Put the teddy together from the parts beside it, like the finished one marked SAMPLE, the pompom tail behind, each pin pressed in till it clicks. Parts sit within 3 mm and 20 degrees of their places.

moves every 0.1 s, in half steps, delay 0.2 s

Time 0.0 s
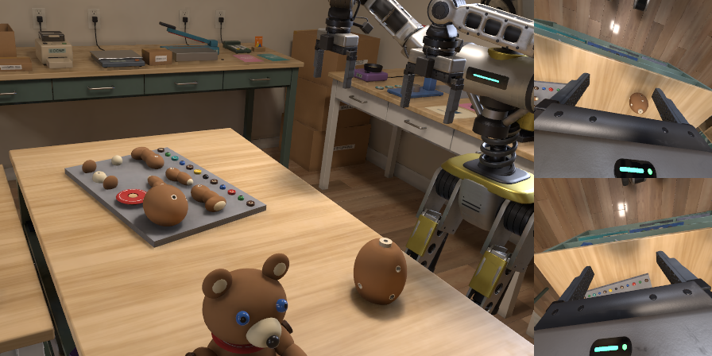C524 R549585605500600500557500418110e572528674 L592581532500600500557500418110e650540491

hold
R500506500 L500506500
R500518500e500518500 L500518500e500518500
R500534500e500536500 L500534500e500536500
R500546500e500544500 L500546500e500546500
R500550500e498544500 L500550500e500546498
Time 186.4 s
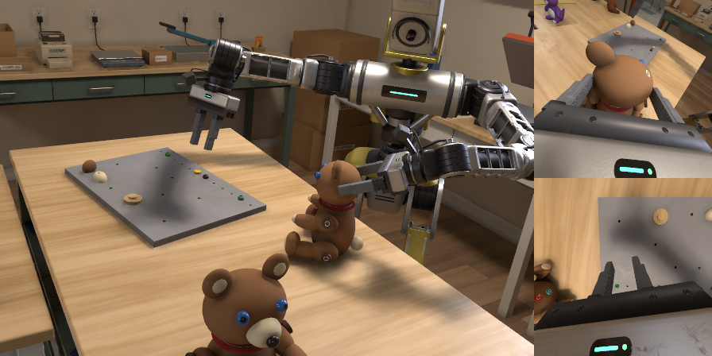C524 R464616546477594475419496558032e476582630 L551615511415542532536500593100e656601534

R382536563493512506500
R384536564493512504500
R384536562491510504500
R382536563491510506500
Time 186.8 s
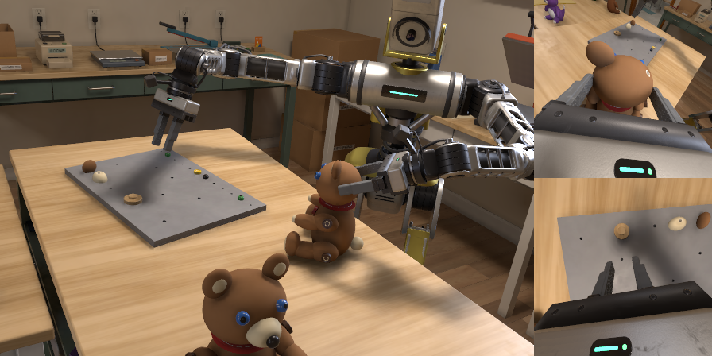C524 R439624560472592472424497565032e475586643 L551615511415542532536500593100e656601534

R382536563491510506500
R384536562491510504500
R391536559493510504500
R401536550493508504500
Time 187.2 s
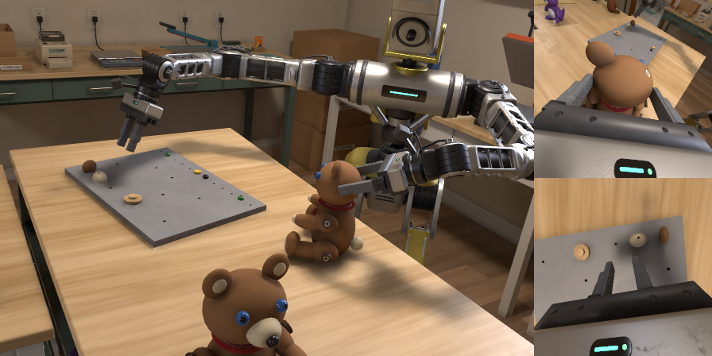C524 R413632575467589468429499571032e476588649 L551615511415542532536500593100e656601534

R423536532495506503500
R448534515497504503500
R473526501499502502500
R491518496
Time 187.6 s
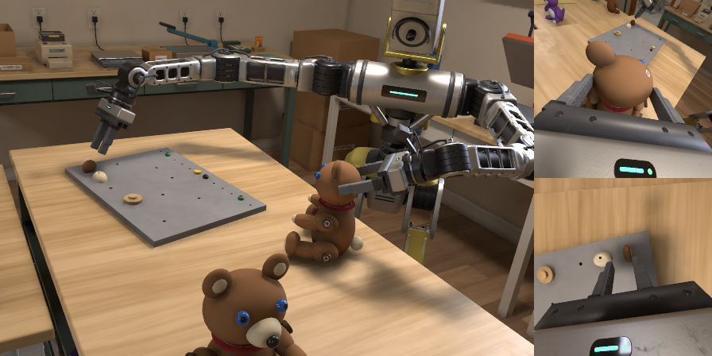C524 R396639583463587467433500574032e475589643 L551615511415542532536500593100e656601534

R497510497
R500504498
hold
hold
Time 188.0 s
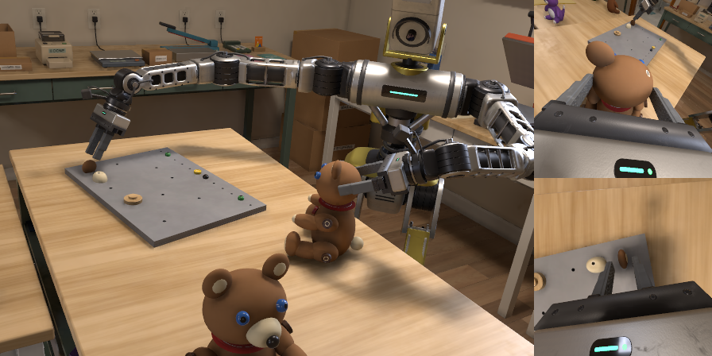C524 R395642583463587467433499574032e475590641 L551615511415542533536500593100e656601534

hold
R497512495
R494526491
R493534489e497506474
R492534492e499506471
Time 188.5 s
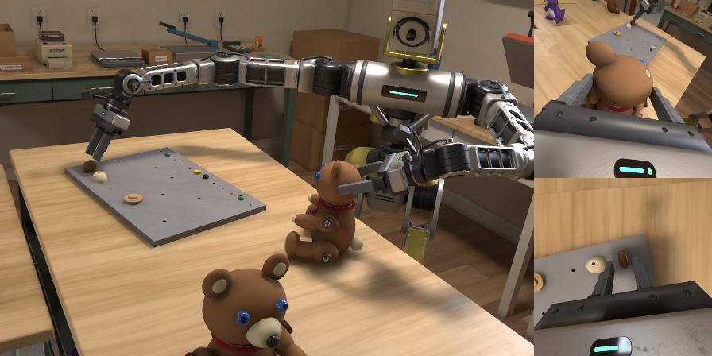C524 R394644582463587467433500574032e475591639 L551615511415542532536500593100e656601534

R492524492e502506475
R495516495500498500500
hold
hold
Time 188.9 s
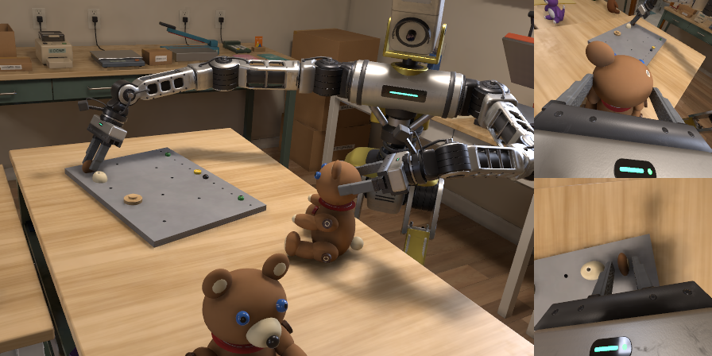C524 R393650580463587467433500574032e475592633 L551615511415542533536500593100e656602534

hold
R500500500500500500468
hold
hold
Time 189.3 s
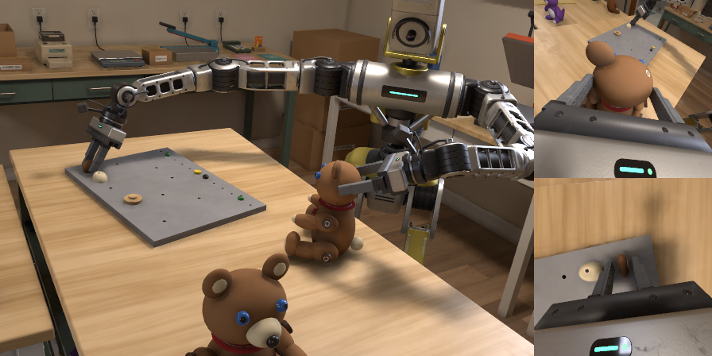C524 R392650580463587466432500574025e475592633 L551615511415542533536500593100e656602534

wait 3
R500496500
R500488500
R500476500
R504464499
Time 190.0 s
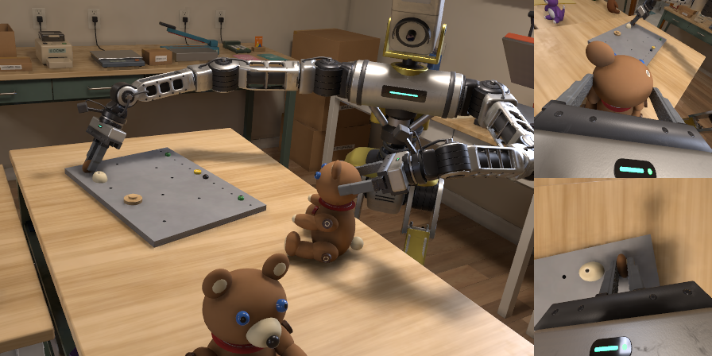C524 R392650580463587466432500574016e475592634 L551615511415542533536500593100e656602534

R521454495498500500500
R545450489496496501500
R567456481492494502500
R586466472492492502500
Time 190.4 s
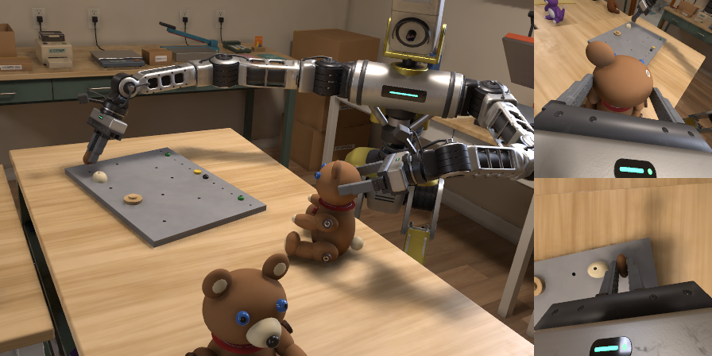C524 R397640579463586465432500573016e475589642 L551615511415542533536500593100e656602534

R603470466490490502500
R618468460490490502500
R627468457490490502500
R631468456489488505500
